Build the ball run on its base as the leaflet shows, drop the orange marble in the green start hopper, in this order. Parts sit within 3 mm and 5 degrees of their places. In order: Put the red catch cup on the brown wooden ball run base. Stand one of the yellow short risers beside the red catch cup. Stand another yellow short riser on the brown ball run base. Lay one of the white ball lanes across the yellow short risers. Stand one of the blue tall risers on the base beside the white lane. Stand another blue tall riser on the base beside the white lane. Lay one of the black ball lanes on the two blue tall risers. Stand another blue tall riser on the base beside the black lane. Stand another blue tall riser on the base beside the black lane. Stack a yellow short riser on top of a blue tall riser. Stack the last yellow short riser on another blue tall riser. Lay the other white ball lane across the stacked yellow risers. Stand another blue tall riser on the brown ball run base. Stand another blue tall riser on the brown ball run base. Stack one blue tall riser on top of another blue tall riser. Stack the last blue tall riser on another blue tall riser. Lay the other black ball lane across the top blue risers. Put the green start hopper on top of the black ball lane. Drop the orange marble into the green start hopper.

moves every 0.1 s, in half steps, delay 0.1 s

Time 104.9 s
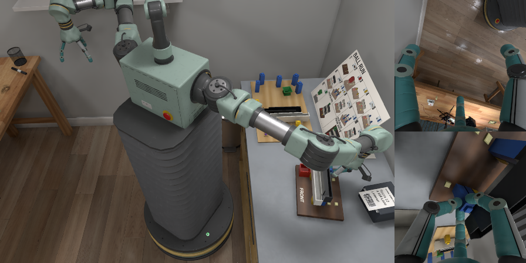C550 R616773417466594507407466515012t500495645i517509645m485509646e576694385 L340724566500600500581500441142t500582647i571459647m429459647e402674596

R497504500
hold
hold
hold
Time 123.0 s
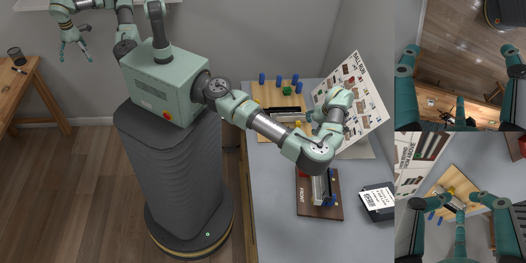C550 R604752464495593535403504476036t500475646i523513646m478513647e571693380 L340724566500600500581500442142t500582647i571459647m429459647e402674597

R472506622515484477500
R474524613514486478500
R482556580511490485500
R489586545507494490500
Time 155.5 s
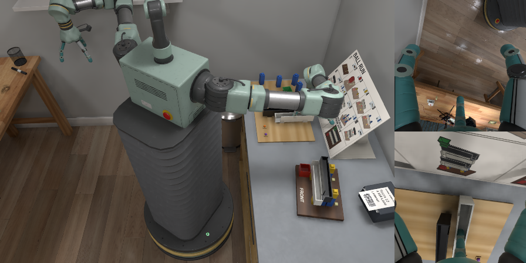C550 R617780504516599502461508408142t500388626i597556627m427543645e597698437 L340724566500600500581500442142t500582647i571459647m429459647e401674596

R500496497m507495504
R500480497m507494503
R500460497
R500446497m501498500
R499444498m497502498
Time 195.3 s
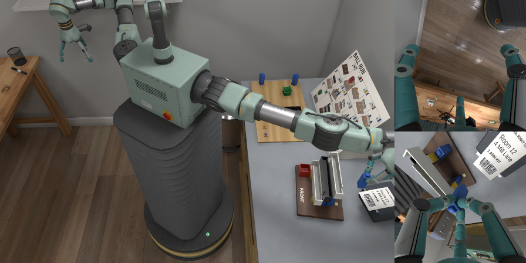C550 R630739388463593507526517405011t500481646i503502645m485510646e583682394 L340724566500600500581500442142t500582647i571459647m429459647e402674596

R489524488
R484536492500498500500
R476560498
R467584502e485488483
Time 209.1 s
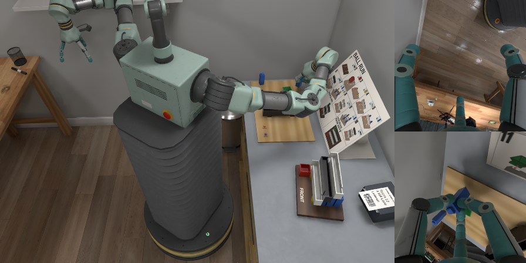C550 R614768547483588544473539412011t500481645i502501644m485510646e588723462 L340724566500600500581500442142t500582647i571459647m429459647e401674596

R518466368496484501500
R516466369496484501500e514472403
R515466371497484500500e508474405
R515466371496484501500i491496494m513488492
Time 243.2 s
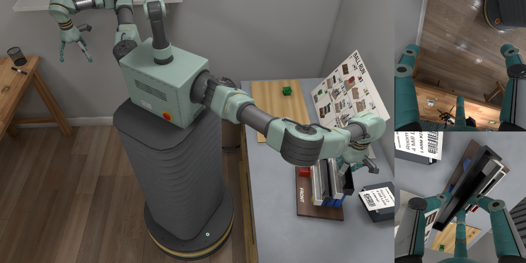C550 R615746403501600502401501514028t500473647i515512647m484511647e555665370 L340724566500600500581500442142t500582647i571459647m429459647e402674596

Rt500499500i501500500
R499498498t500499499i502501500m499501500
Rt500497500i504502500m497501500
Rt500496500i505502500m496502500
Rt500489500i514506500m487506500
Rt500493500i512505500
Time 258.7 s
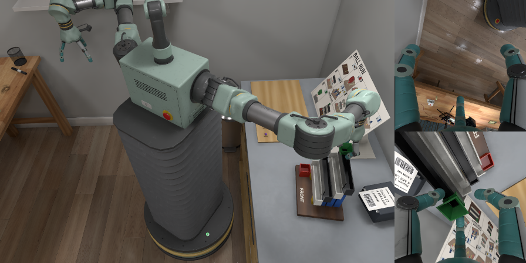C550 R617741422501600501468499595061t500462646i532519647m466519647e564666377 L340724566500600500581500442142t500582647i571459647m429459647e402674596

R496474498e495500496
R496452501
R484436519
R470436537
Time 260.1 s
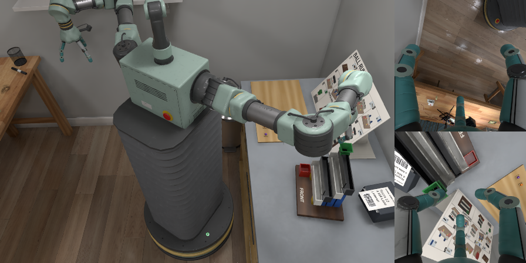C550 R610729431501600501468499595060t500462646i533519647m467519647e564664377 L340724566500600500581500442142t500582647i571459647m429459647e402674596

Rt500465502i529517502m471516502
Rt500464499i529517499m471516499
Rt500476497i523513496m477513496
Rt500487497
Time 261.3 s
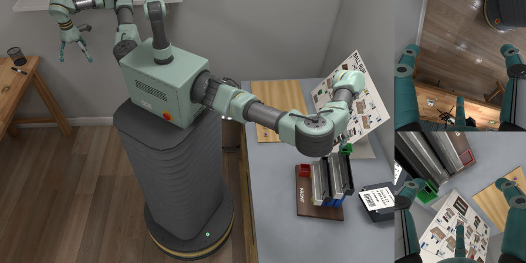C550 R605733436501600501465500594127t500429647i562536647m438535647e566666378 L340724566500600500581500442142t500582647i571459647m429459647e402674596

R426566591500478500500t500505500i490495500m510495500
R424566593500478500500t500505500i490494500m511494500
R424566593500478500500t500506500i490494500m510494500
R426566591500478500500t500507500i490494500m510494500
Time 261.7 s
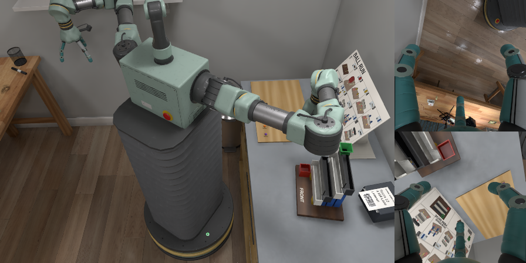C550 R593744452501600500453500588106t500436647i552530647m449530647e575674385 L340724566500600500581500442142t500582647i571459647m429459647e402674596

R426566591501478502500t500508500i490494500m510494500
R427566593501478502500t500508500i490494497m510494496
R425566594500476500500t500509500i490494493m510494492e551608607
R424566593500476500500t500509500i490494489m511494488e540606617
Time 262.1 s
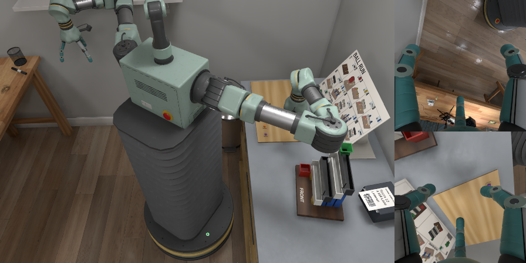C550 R580756469500600500441500581081t500445647i540523646m461522646e585691399 L340724566500600500581500442142t500582647i571459647m429459647e402674596

R426564591502476499500t500510498i490494489m510494490e528600620
R427564590500478500500t500512492i490495492m510495493e517600621
R431562585500480500500t500512489i491495496m509495497
R447560563500486500500t500512489i492495499m506497499
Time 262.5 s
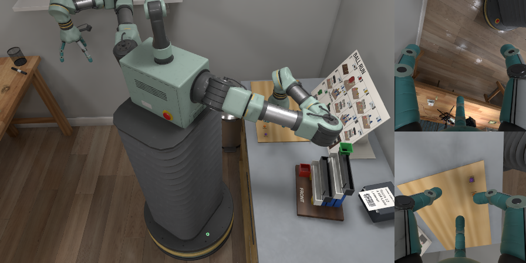C550 R568768485500600500430500572053t500458644i527515634m474515634e591709419 L340724566500600500581500442142t500582647i571459647m429459647e402674596

R468554538502490499500t500510493i495497500m505497500
R486536515t500508497i495497500m505497500
Rt500506499
Rt500505499
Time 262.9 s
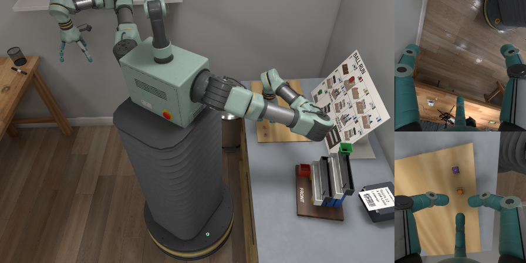C550 R561778495501600500425501567033t500472633i519511633m481511633e591719431 L340724566500600500581500442142t500582647i571459647m429459647e401674596

Rt500505500i498499500
Rt500503499i499499499m501499499
Rt500503499i496498498m504498498
Rt500503500i499500500m501500500
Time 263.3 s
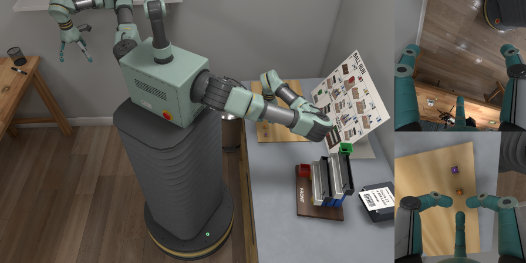C550 R560779495501600500425500566025t500477633i517510633m483510633e590720431 L340724566500600500581500442142t500582647i571459647m429459647e401674596

R500498497t500502500i498499499m502499499
R502498496t500504498i496498497m504498497
Rt500501500i501501500m498501500
Ri502501501
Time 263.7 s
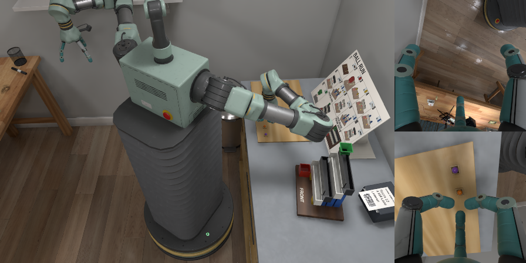C550 R561778495501600500425500566017t500481631i513508631m487508630e590720431 L340724566500600500581500442142t500582647i571459647m429459647e401674596

hold
hold
R500514497m499500501
R499528496m500500501
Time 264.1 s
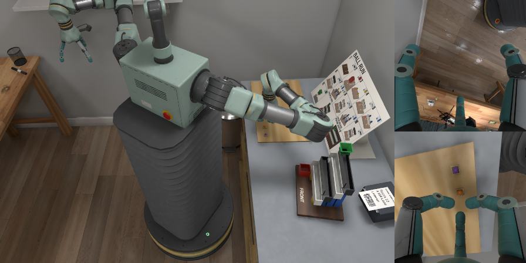C550 R561779495501600500425500566022t500481632i516509632m484510632e590720431 L340724566500600500581500442142t500582647i571459647m429459647e401674596

R499542496
R499544496
R500544497
R500538497
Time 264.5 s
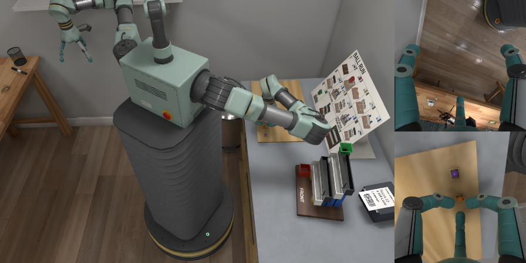C550 R561786494500600500425500566022t500481632i516509632m483510633e589723430 L340724566500600500581500442142t500582647i571459647m429459647e401674596

R499524498
R499510498
hold
hold
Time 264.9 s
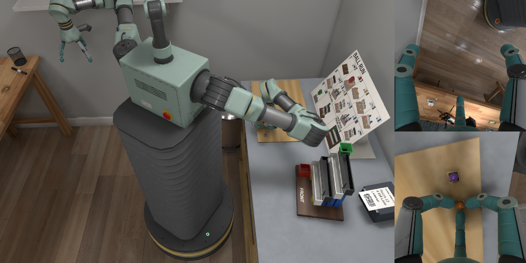C550 R561790494501600500425500566022t500481632i516509632m484510633e588725430 L340724566500600500581500442142t500582647i571459647m429459647e401674596

Rt500504500i497498500m504498500
Rt500505500i496498500m504497500
Rm504497500
Rt500504500i496498500m505497500
Rt500504500i496498500m505498500
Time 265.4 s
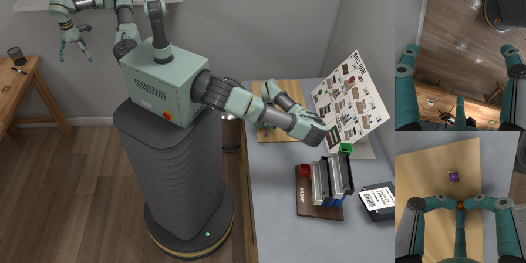C550 R561790494501600500425500566013t500485632i513507632m487507633e588725430 L340724566500600500581500442142t500582647i571459647m429459647e401674596

Rt500504500i496498500m505498499
Rt500504500i496498500m505497499
Rt500499500i500499500m502498500
R500500497t500501499i497498498m503498498
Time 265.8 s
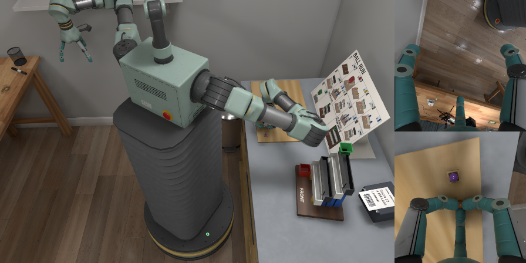C550 R561790494501600500425500566006t500489633i510506633m491505633e588725430 L340724566500600500581500442142t500582647i571459647m429459647e401674596

Rt500503497i495497496m505497496
hold
hold
R500502497
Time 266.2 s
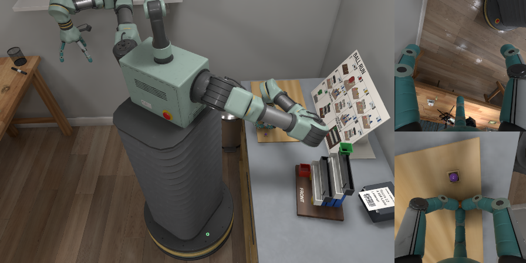C550 R561790494501600500425500566006t500488633i510506633m492505633e588725429 L340724566500600500581500442142t500582647i571459647m429459647e401674596

hold
hold
R500500497
hold
hold
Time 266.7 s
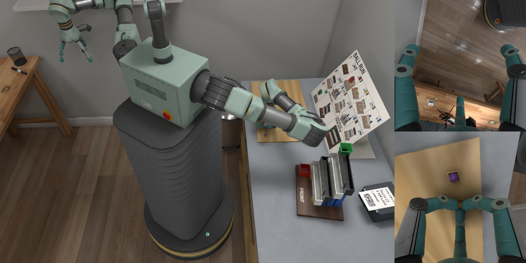C550 R561790494501600500425500566006t500488632i510506633m492505633e588725429 L340724566500600500581500442142t500582647i571459647m429459647e401674596

R500476497
R502452496
R513420483
R527406466
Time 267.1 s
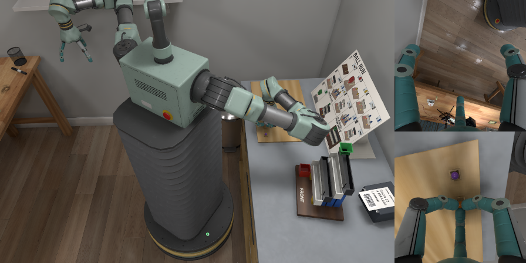C550 R561785494501600500425500566006t500488633i510506633m492505633e589724429 L340724566500600500581500441142t500582647i571459647m429459647e401674596

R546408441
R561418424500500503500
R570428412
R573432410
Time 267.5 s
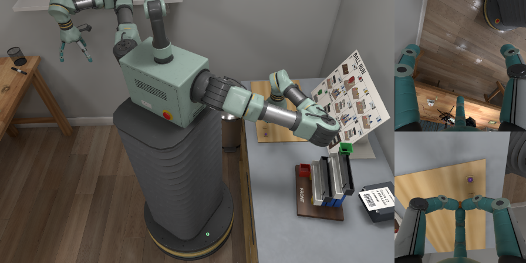C550 R569770484500600500425500566006t500488633i510506633m492505633e591711419 L340724566500600500581500442142t500582647i571459647m429459647e401674596

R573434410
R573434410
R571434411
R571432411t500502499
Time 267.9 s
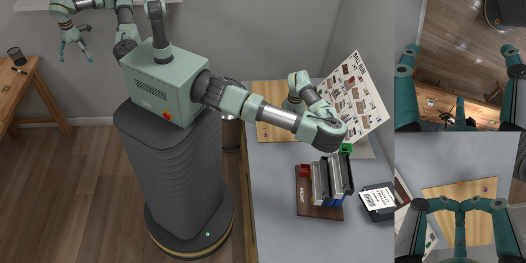C550 R582759468500600500425499566001t500491631i508504631m494503631e586693401 L340724566500600500581500442142t500582647i571459647m429459647e401674596

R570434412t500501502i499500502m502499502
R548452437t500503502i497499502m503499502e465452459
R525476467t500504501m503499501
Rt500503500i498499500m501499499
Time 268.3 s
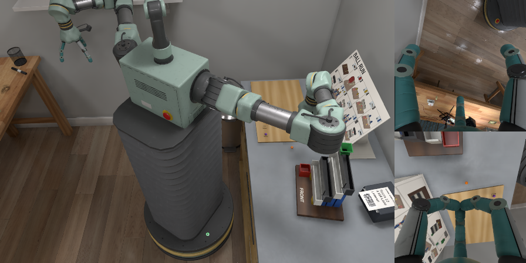C550 R593749455499600500425499566000t500491633i507504634m494504634e578677388 L340724566500600500581500442142t500582647i571459647m429459647e402674596

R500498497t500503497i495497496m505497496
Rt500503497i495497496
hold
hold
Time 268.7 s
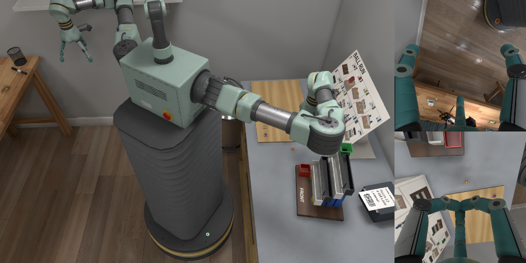C550 R593749455499600500425499566000t500492633i507504634m494503634e577678387 L340724566500600500581500441142t500582647i571459647m429459647e402674596

R496514501t500501498i497499497m503498497
R492536506t500495499i503502498m497502498
R485570513t500490501i508505499m491506499
R480596517t500490501i509506500m490506500
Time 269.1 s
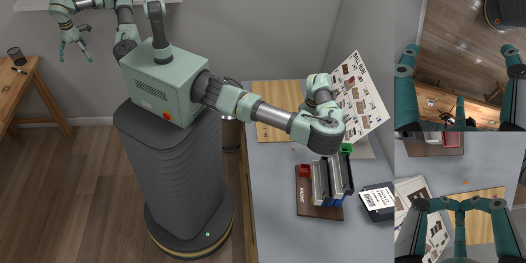C550 R593753456500600500425500566002t500490632i508504632m493504632e578678388 L340724566500600500581500442142t500582647i571459647m429459647e402674596

R477610519t500493500
R475614520
R479600515
R486580508i501500500
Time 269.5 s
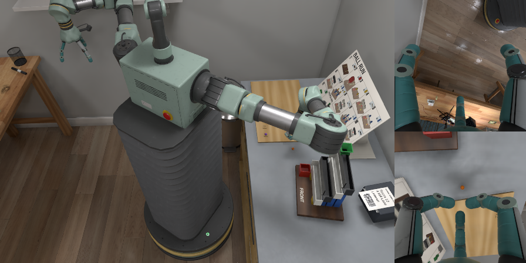C550 R589772459499600500425499566021t500481633i516510633m484509633e582686393 L340724566500600500581500442142t500582647i571459647m429459647e402674596

R492550503500500497500
hold
hold
hold
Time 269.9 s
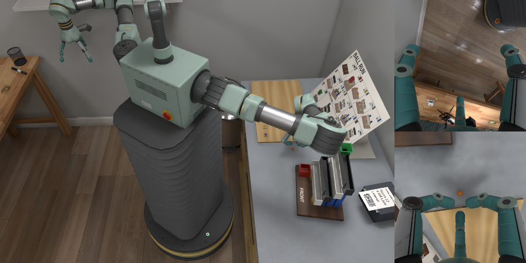C550 R588781460500600500425500566022t500481632i517509633m484509633e584692397 L340724566500600500581500442142t500582647i571459647m429459647e402674596

R500512497
R500528497
R499542498
R500544500
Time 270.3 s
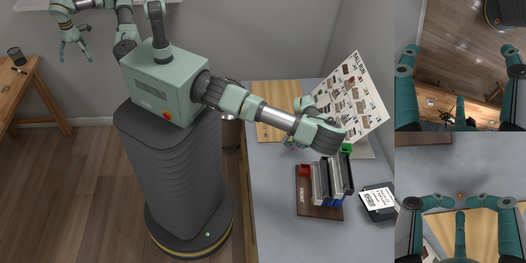C550 R588784460500600500425500566022t500481632i517509633m484509633e584693397 L340724566500600500581500442142t500582647i571459647m429459647e402674596

R500542500
R499538498
R498524497
hold
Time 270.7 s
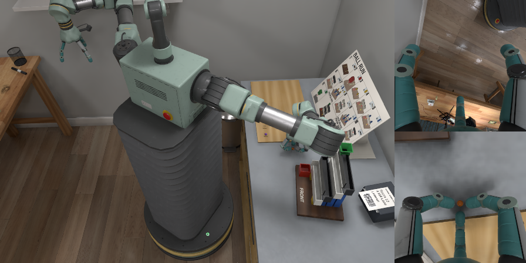C550 R588791460500600500425500566022t500481632i517509633m484509633e585697399 L340724566500600500581500441142t500582647i571459647m429459647e402674596

hold
R500498500
hold
Rt500504500i496498500m504498499
Rt500505500m505497500
Rt500505500i496497500
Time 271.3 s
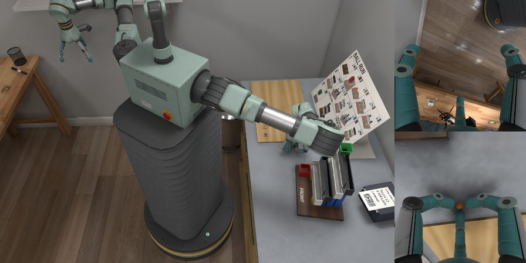C550 R588792460500600500425500566021t500481632i516509633m484509633e585698400 L340724566500600500581500442142t500582647i571459647m429459647e402674596

Rt500504500i495497500m504498500
Rt500504500i495497500m505497500
Rt500504501i495498500m505497500
Rt500504501i495497500m505497500
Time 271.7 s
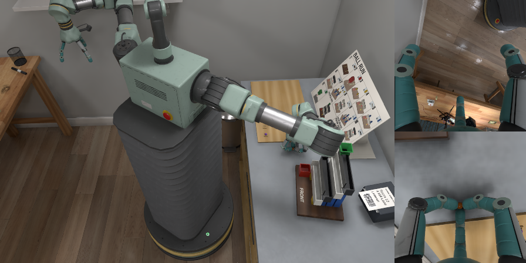C550 R588792461500600500425500566007t500488632i510505633m490506633e585698400 L340724566500600500581500442142t500582647i571459647m429459647e402674596

Rt500500499i498499498m502499498
R498502497t500502497i495497496m505497496
Rt500503496i495497495m505497495
hold
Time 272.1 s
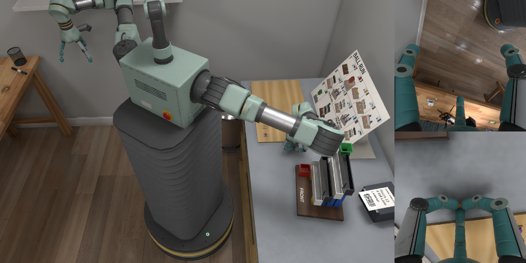C550 R588792461500600500425500566006t500488633i509505633m491505634e585698400 L340724566500600500581500442142t500582647i571459647m429459647e402674596

hold
hold
hold
Rt500502499i497499498m503499498
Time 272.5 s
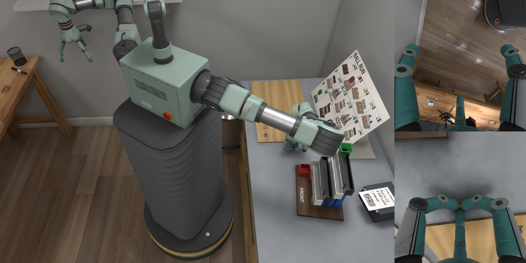C550 R588792460500600500425500566006t500488632i509505633m491505633e585698400 L340724566500600500581500442142t500582647i571459647m429459647e402674596

Rt500500501i499500500m501500500
Rt500498500i501501500m499501500
Rt500497500i503502500m497501500
Rt500495500i504502500m496502500
Rt500495500i506503500m493504500
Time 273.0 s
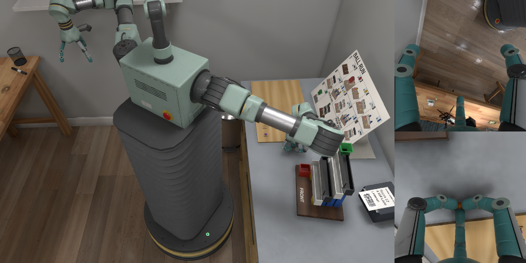C550 R588792460500600500425500566010t500486633i511506633m489506633e585698400 L340724566500600500581500442142t500582647i571459647m429459647e402674596

Rt500497500m495503500
Ri503502500m497502500
Ri501501500
hold
hold
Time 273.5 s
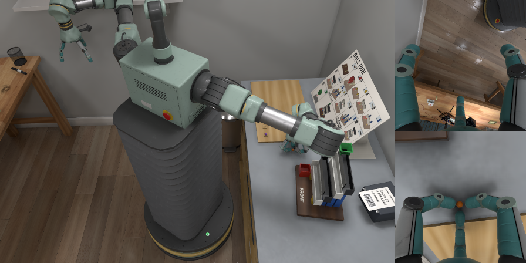C550 R588793460500600500425500566020t500482633i516509633m484509633e585698400 L340724566500600500581500442142t500582647i571459647m429459647e402674596

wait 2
R500500500
R500502500
R499504498
R499504498
R499504498
hold
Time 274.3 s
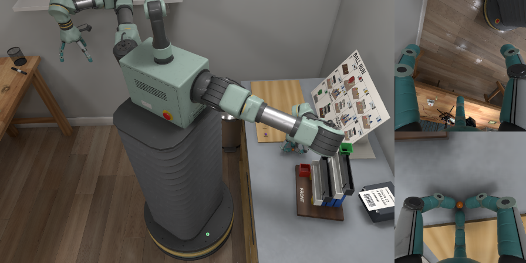C550 R588793461500600500425500566020t500482633i516509633m484509633e585698400 L340724566500600500581500442142t500582647i571459647m429459647e402674596

R499498498m500501500
hold
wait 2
R499498498
hold
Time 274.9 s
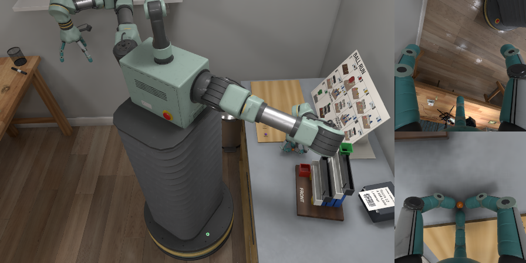C550 R588793460500600500425500566020t500482633i516509633m485509632e585698400 L340724566500600500581500441142t500582647i571459647m429459647e402674596

hold
R500498493
R500498490
hold
R498498494
hold
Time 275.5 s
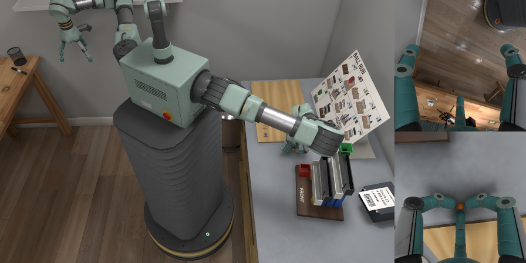C550 R588793460500600500425500566020t500482633i516509633m485509632e585698399 L340724566500600500581500442142t500582647i571459647m429459647e402674596

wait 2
Rt500505500i495497500m504497500
hold
Rt500505500m504497500
Rt500504500i495497500m504497500
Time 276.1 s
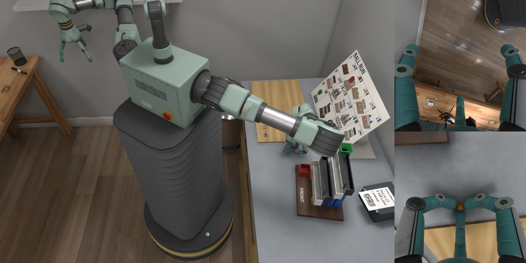C550 R588793459500600500425500566012t500486633i512507633m487507633e585698399 L340724566500600500581500442142t500582647i571459647m429459647e402674596

Rt500504500i495497500m504498500
Rt500500499i499500499m501500500
R499500498t500501498i497498496m503498497
R499502498t500502497i495497495m505497496
